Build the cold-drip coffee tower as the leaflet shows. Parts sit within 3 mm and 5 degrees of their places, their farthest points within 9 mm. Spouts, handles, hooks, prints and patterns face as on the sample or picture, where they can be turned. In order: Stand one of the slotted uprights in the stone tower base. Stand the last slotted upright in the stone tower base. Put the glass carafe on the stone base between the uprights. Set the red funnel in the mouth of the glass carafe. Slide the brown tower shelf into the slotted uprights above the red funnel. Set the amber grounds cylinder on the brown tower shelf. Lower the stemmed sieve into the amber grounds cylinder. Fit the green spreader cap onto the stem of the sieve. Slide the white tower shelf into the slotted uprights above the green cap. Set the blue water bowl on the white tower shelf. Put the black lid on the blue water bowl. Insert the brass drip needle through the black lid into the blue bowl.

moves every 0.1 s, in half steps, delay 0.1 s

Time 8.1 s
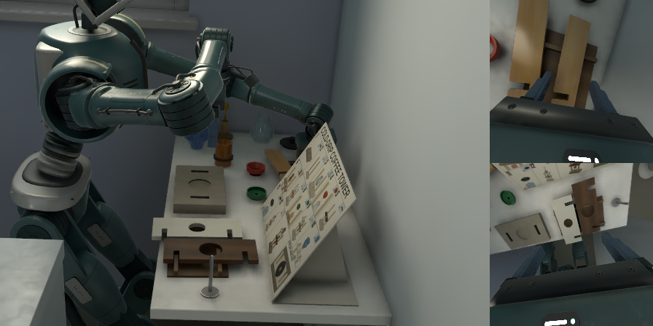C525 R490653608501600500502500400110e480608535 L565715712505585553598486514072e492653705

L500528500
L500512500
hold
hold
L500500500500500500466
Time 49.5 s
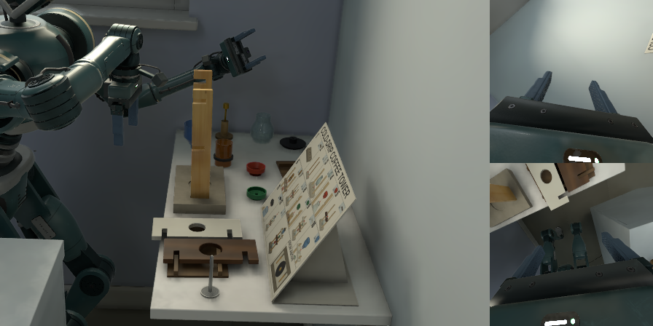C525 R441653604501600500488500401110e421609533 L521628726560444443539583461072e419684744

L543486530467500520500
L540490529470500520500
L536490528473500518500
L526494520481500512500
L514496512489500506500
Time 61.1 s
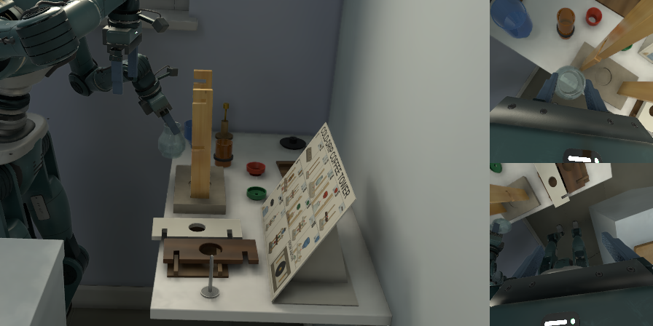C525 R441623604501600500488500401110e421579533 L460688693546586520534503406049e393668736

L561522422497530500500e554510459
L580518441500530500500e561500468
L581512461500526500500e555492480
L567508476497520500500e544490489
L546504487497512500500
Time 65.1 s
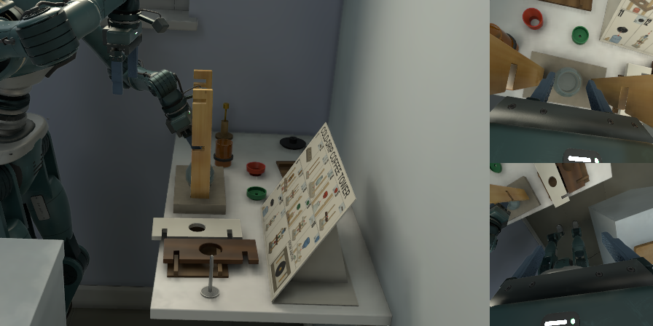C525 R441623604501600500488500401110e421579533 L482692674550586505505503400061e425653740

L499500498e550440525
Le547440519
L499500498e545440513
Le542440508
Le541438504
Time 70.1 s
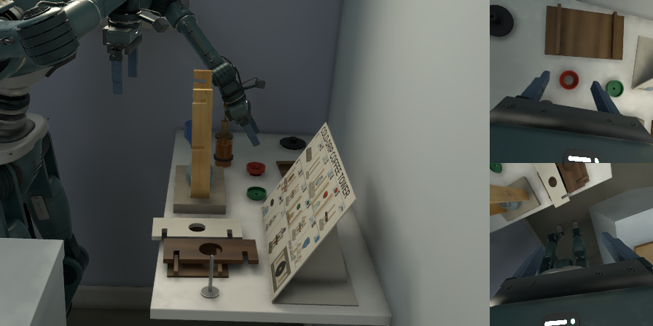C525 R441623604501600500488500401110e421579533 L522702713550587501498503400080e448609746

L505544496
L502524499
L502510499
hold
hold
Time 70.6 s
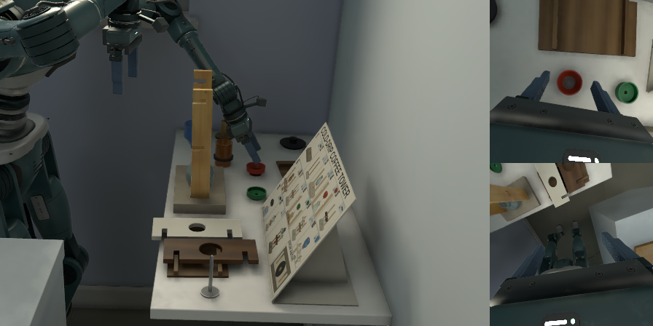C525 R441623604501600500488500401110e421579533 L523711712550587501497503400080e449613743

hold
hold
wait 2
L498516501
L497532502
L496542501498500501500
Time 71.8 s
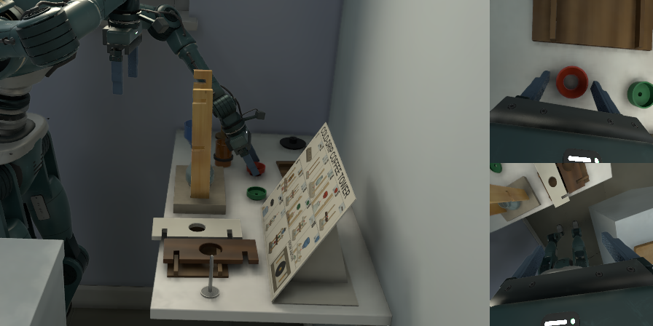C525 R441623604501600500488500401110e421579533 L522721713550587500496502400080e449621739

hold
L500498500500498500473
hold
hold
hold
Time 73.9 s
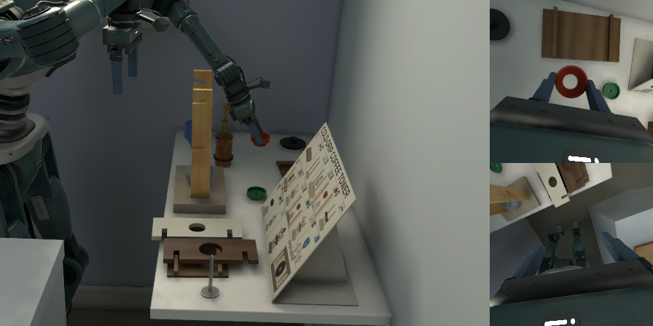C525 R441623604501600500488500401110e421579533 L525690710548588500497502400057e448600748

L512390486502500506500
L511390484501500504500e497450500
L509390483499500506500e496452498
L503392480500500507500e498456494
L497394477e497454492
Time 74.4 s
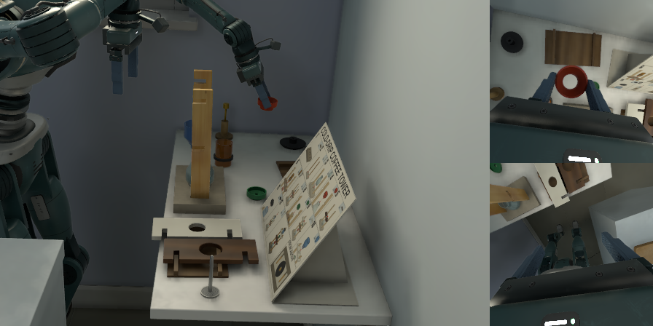C525 R441623604501600500488500401110e421579533 L527661706543590501497502400057e446587748

L489396473502500503500e495452491
L477400467502500503500e492456493
L462406461e489456496
L443428453e486458498
L425452449
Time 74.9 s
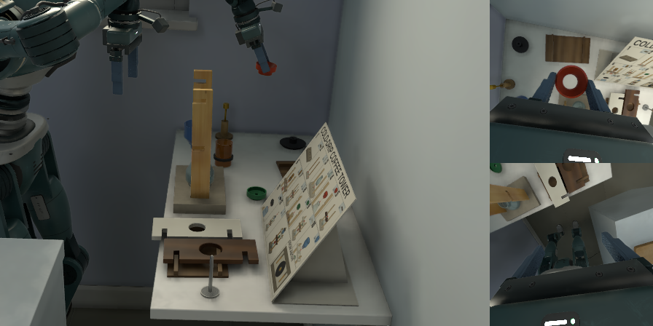C525 R441623604501600500488500401110e421579533 L521633697541591502498504400057e444574747

L411484447500498500500
L407508451
L409530454499496498500
L410546456498496497500e502498496
L417562461499498496500e510502487
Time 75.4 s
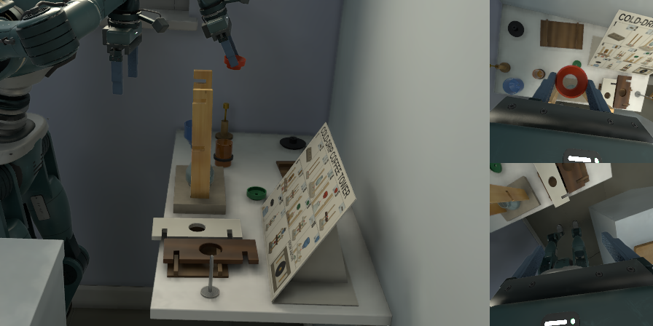C525 R441623604501600500488500401110e421579533 L498633683543590503500503400057e442571748

L425574465499498496500e520512480
L440586471499496496500e529526475
L455596477499496496500e536540468
L472602484499496496500e537550469
L485608491498498494500e532558470
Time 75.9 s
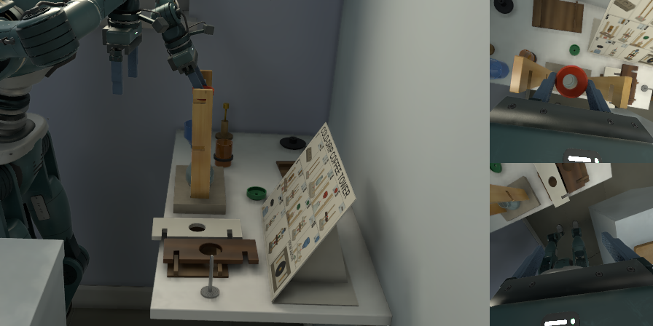C525 R441623604501600500488500401110e421579533 L481656675548588504503503400057e450579741

L498610497498498497500e528562474
L507606502498498497500e521564479
L514592505e513566487
L514574505499498498500e506570501
L511548504e498552507
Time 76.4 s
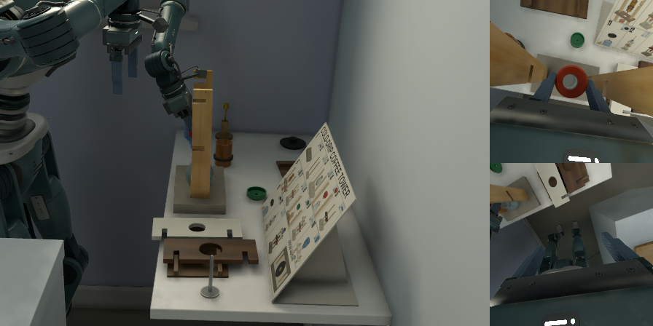C525 R441623604501600500488500401110e421579533 L482683675550586504504501400057e454597736

L506526505
L504510502
hold
hold
hold
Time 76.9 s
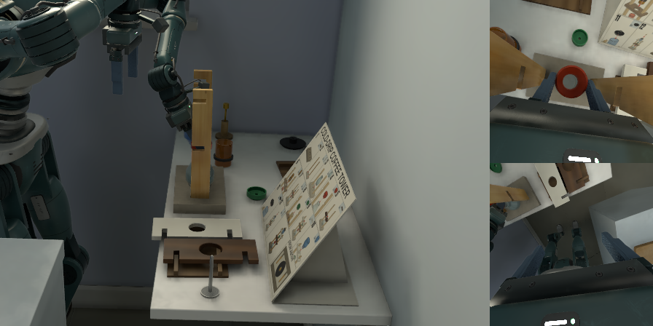C525 R441623604501600500488500401110e421579533 L483688675551586503505501400057e454601737

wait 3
L499510498
L500522497
L502524499
L501520502
L498516501
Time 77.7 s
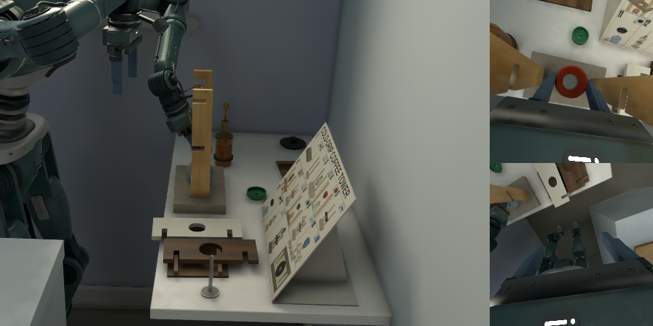C525 R441623604501600500488500401110e421579533 L483693675551586503505501400057e454604736

L500512500
L500508500
hold
hold
L500500500500500500510
hold
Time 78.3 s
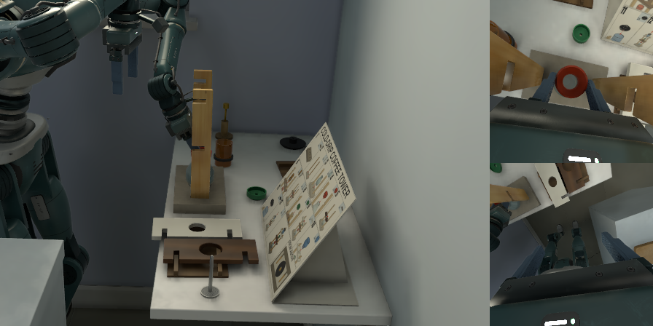C525 R441623604501600500488500401110e421579533 L483695675551586503505501400057e454605735

hold
hold
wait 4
L502500499
hold
hold
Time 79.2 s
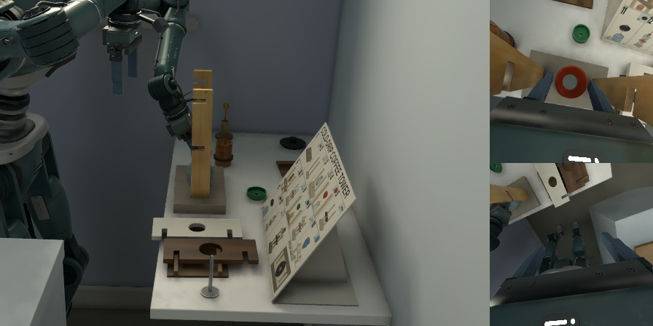C525 R441623604501600500488500401110e421579533 L483695675551586503505501400067e455605735

hold
L500478500
L499454498501502502500e499466508
L496440495501514502500e497452515
L491438489501526504500e490446523
L486436485499532506500e486446524
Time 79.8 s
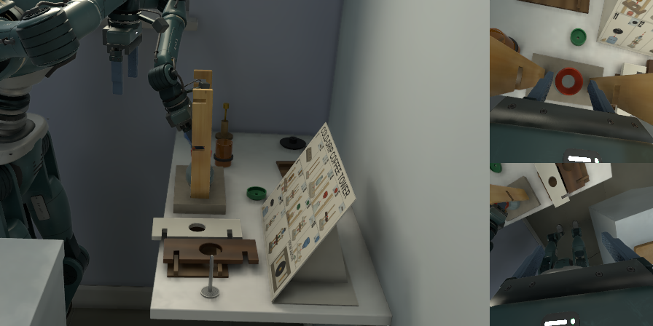C525 R441623604501600500488500401110e421579533 L482685674550587500498502400067e453596738

R498502501501500502496 L483438481499536506500
R497504502505504504500 L480442477500536507500
R496508508512510506500 L479442476500536507476
R493516513520516513500 L477444477499536506500
R492520516525520516500 L480444480499536506500
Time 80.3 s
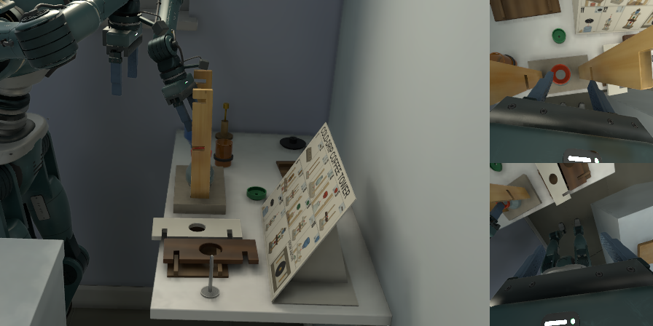C525 R440624605497600506483506402106e419582531 L478668669542590485465500406061e449584744

R492520516526522518500 L482444486502536506500e478454517
R492518516526522518500 L487444493502536506500e475456520
R492516516525522516500 L493444500500536507500e470466526
R495516516523524517500 L498444507499536506500e468476530
R497514515523524517500 L502448516499536506500
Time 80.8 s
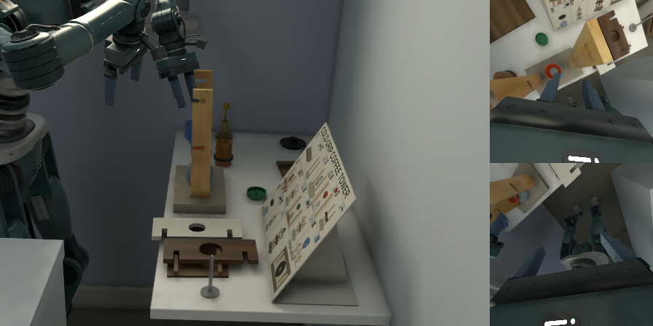C525 R438629609485594532461524411106e414590525 L474653666529592473436498423043e441574750

R500512513523526517500 L507454522499538506500
R501510512523526517500 L512460529500538507500
R503508510523526517500 L514466535502536506500
R506508508521526517500 L516470538501536504500
R508506507521528517500 L518474539499538506500
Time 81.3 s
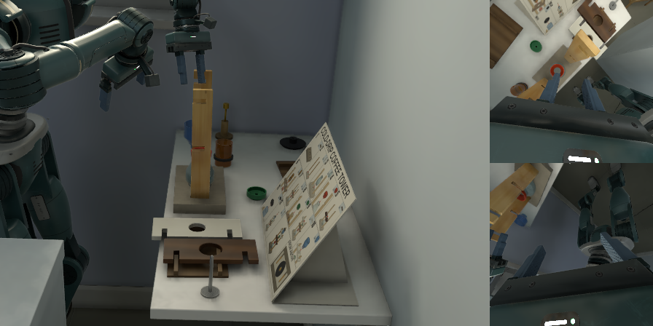C525 R438632613481581555436533430106e407597521 L476642674513593466415493448043e434576758

R511506504519528515500 L518478539500538507500e493508510
R511508501518528517500 L516482541502536506500e496504505
R513508500518528517500 L517484542501536504500e498506504
R514506499518530517500 L516486543499536506500e501508502
R515506496517528515500 L515490542499534506500e503508500
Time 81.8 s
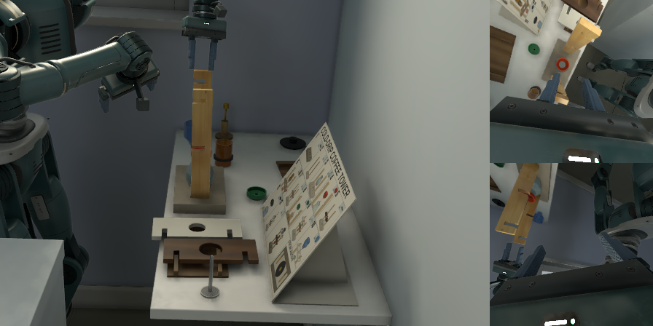C525 R441634614486567573416531456106e399601517 L481636685495593464403487480043e433579760

R514506495514524515500 L511496537501530504500e504508499
R512504496510518510500 L507500525501522502500e505502496
R506504498506510505500 L504502515501512502500
R502502499
L500502503500502500500
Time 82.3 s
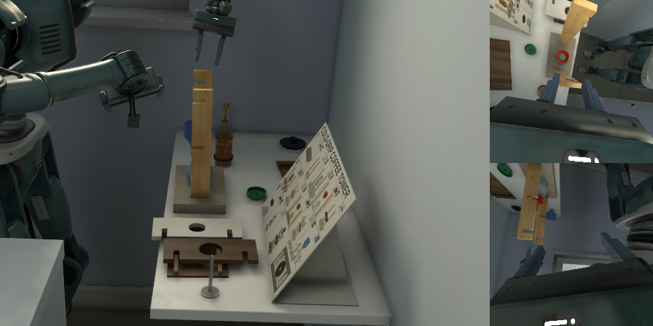C525 R444635613493558581407526474106e395603516 L483635693484593466401483500043e434580759

R500500500500500500500 L500502500
hold
hold
R502498503502504503500
R510490510507510510500
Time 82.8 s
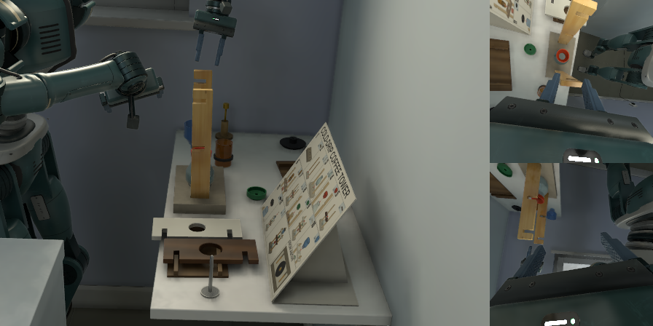C525 R444635613494557582407525475106e395603516 L483636693484593466401484500043e434580759

R523482517513518517500e510498503
R537474525521528527500e518496507
R552468528529536538500
R569462530536546550500
R586458527542554561500
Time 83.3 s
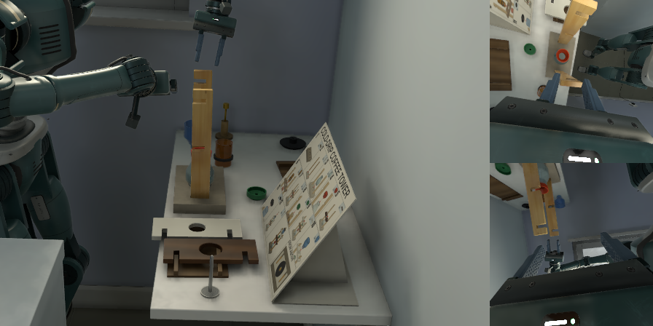C525 R456627620504538593400497506106e400604517 L483636693484593466401484500043e434580759

R603462516548558572500e532510516
R622470504552564581500
R635486489557568590500
R645506472562572596500
R647530455562574601500
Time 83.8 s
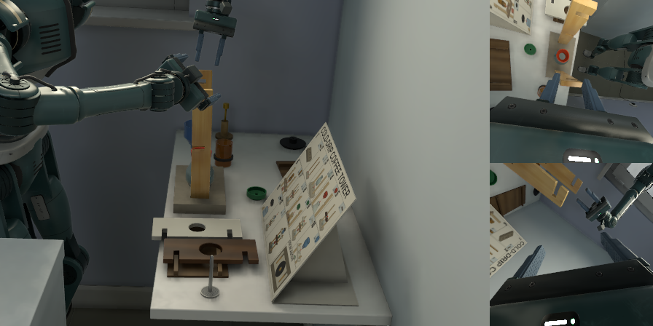C525 R489621620544509589451419533106e409609522 L483636693484593466401484500043e434580759

R638558444565576604500
R623586433565578604500
R601612428565578604500
R575628430563578598500e529526528
R544636436558578592500
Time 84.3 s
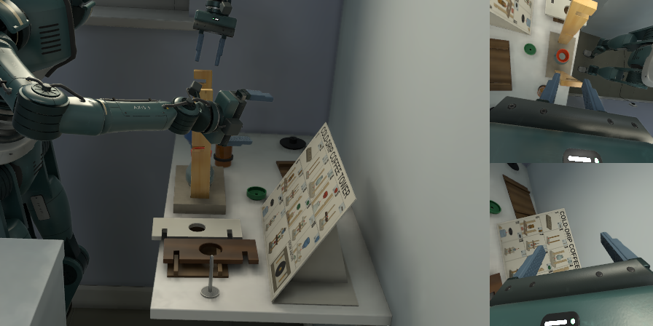C525 R520645603580530552548416475106e418613530 L483636693484593466401484500043e434580759

R517638444552574587500
R497630454544570580500e524518527
R479618466538564572500e522514526
R469600476532556561500e516514521
R465582484523548550500e515512519
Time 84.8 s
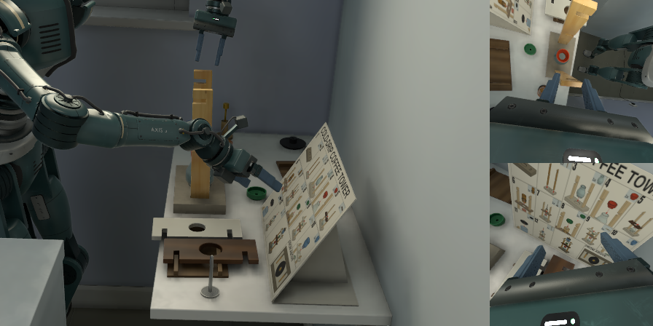C525 R519679591567570524552479417106e424620536 L483636693484593466401484500043e434580759

R467562490516538541500
R474542495510526530500
R482526496506516518500
R492510499503508508500
R498502501
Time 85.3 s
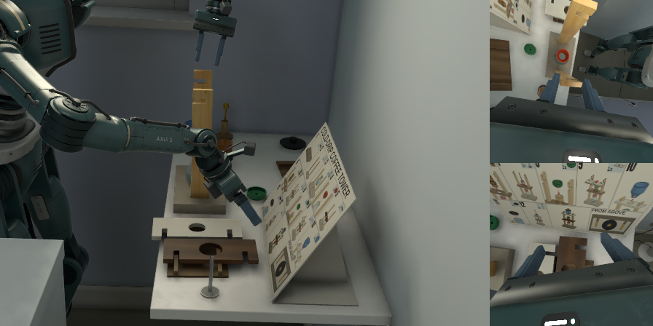C525 R513689590553583518534498406106e425622539 L483636693484593466401484500043e434580759

hold
hold
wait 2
R504510499500504503500
R510524500499510508500
R516538501498516514500
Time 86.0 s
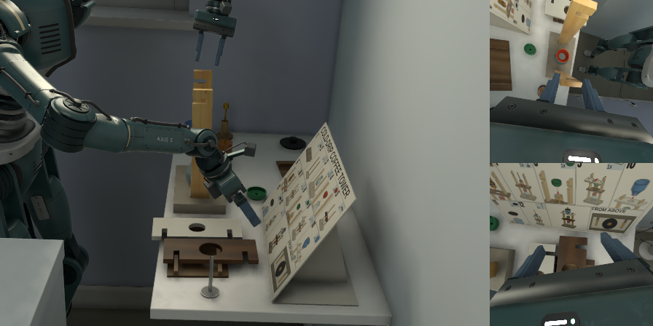C525 R513691590552584516532499405106e427623542 L483636693484593466401484500043e434580759

R517544502498520517500
R514546505498524517500
R512542506499524516500
R508534507500520513500
R504524505497514510500
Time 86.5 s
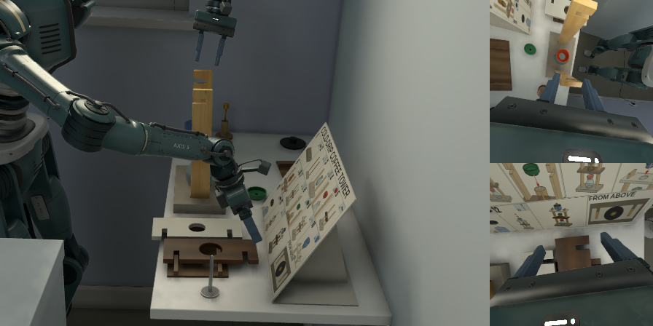C525 R518702591541591506513501401106e434628555 L483636693484593466401484500043e434580759

R501516504498508507500
R501508502500504503500
R500504500
hold
hold
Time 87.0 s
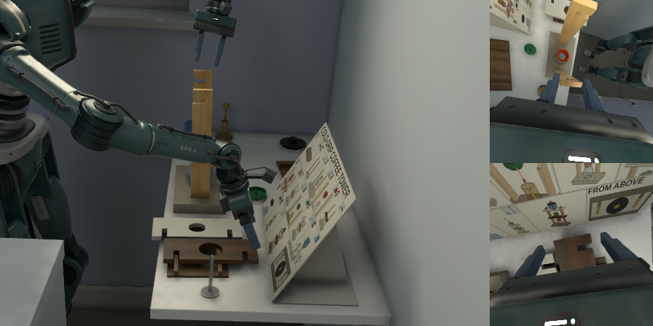C525 R518705591537593503507500400106e435629558 L483636693484593466401484500043e434580759

hold
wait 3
R506518501500502500500e505502514
R508536501
R507546502
R501548502
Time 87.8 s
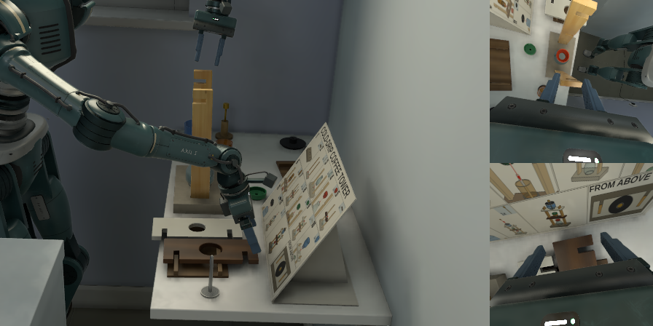C525 R519710592537593503507500400106e436631562 L483636693484593466401484500043e434580759

R498540501
R500526500
R500512500500500497500
hold
R499500498500500500500
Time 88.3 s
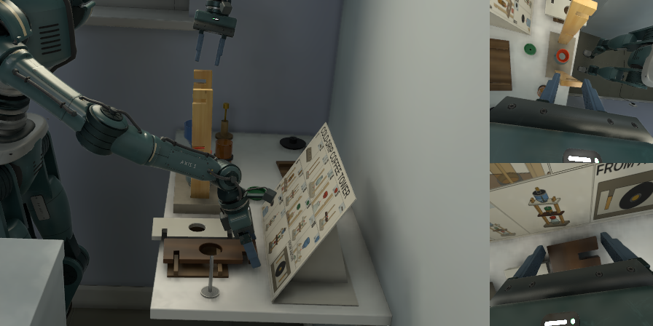C525 R519718592538592503507501400106e435635566 L483636693484593466401484500043e434580759

R500500500500500500479
hold
R500500500
hold
hold
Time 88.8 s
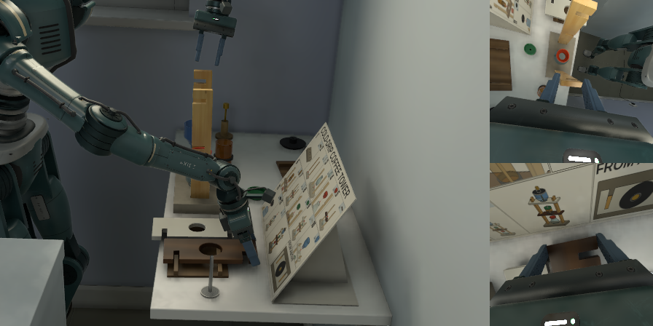C525 R519718592538592503507501400089e435635566 L483636693484593466401484500043e434580759

hold
R500500500500500500495
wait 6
R503500500
hold
hold
hold
R500500490
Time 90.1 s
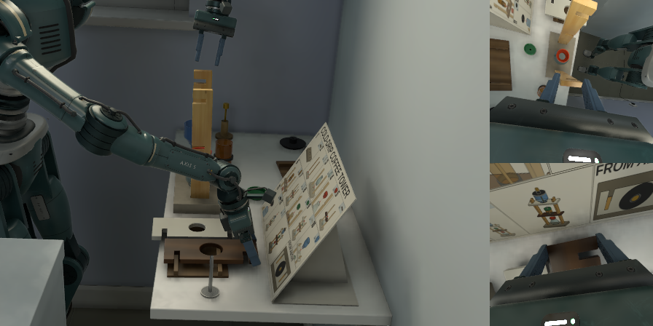C525 R520718592538592503507501400089e436635566 L483636693484593466401484500043e434580759

R501500482
R501500479
R501500484500500500515
hold
hold
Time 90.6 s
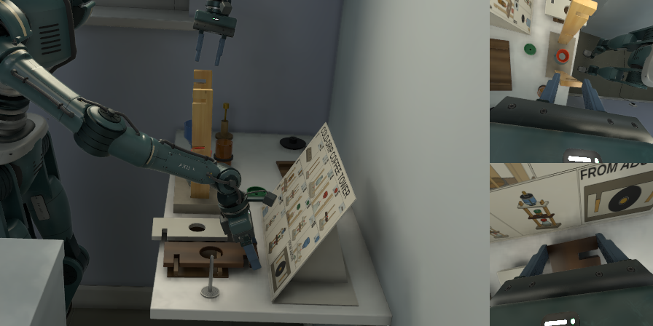C525 R520718588539592503506501400098e435635564 L483636693484593466401484500043e434580759

R500500500
hold
hold
R484500499
R466500498
R456500496500498503500
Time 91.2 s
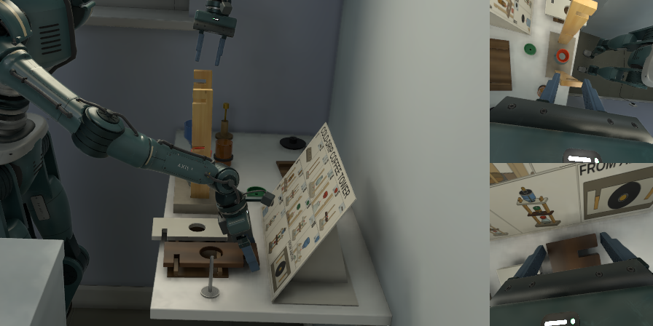C525 R516718588539592503507500400104e433634560 L483636693484593466401484500043e434580759

R456500499e483490458
R464500500
R476500498
hold
hold
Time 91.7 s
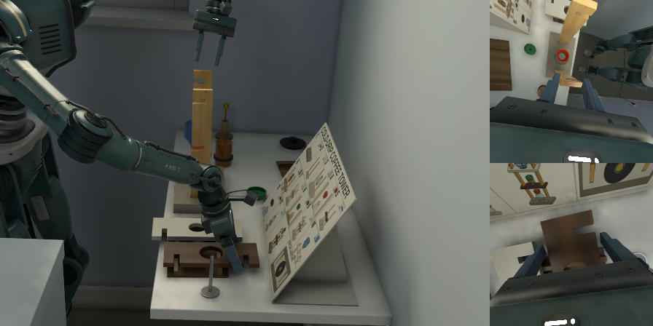C525 R508718587537593503507500400104e430633552 L483636693484593466401484500043e434580759

R500500500
R498500501500500500474
hold
hold
hold
hold
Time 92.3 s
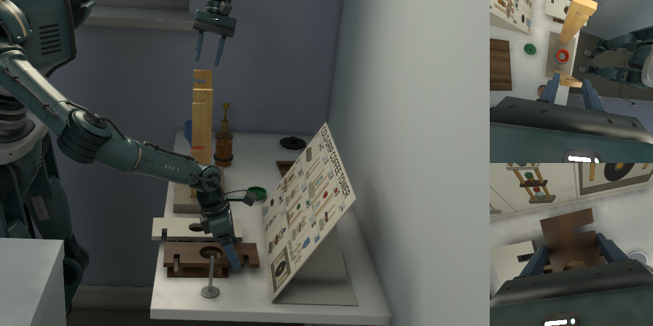C525 R508718587537593503507500400090e430633552 L483636693484593466401484500043e434580759

hold
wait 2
R500478500500498500500
R496454505500494500500
R480436523500482500500
R459432542500470500500
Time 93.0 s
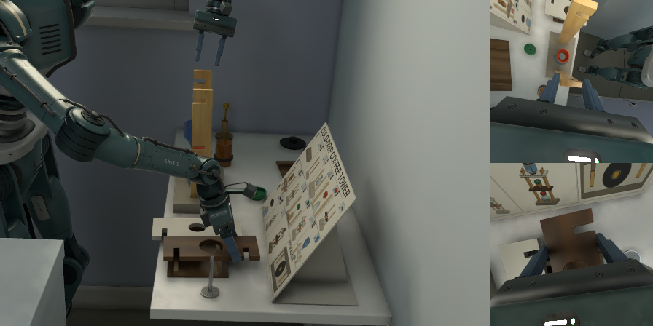C525 R506710589537593505514500401089e429629548 L483636693484593466401483500043e434580759

R440440556500464500500e488464461
R430454567501462502500
R425464573501462502500
R423470574501462502500
R423472574500464500500
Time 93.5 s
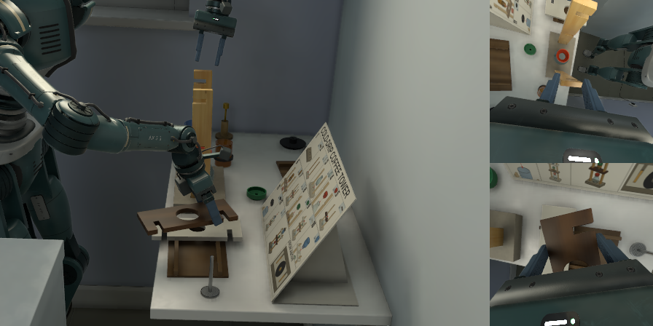C525 R487698607533592518547501411089e426623540 L483636693484593466401483500043e434580759

R425474576500462500500
R427474579501462502500
R428474581501462502500e519492518
R431474584500462500500e526492528
R436476587500464500500e531494537
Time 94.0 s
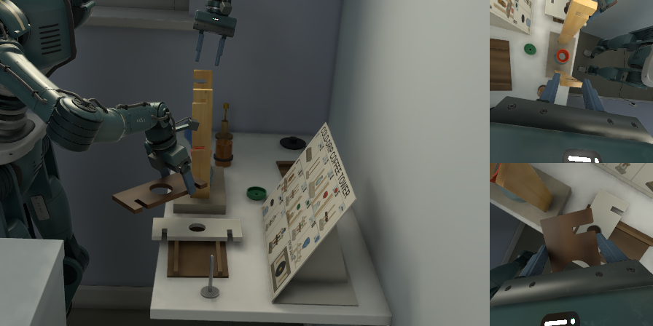C525 R467691628526592529574500433089e429622544 L483636693484593466401483500043e434580759

R441478591498464501500
R449478595498462501500
R463480602500462500500
R478484605500464500500
R492486607500464500500
